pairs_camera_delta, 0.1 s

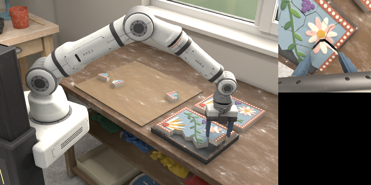R 305 158 1319, 0 86 51, 100 2 -2, 69. Base. Camera 873, 1 -86 -51

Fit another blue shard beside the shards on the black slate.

position x=+0 y=+1 z=+2 grip=-11 | base forward=+0 left=+0 turn_left=+0.0
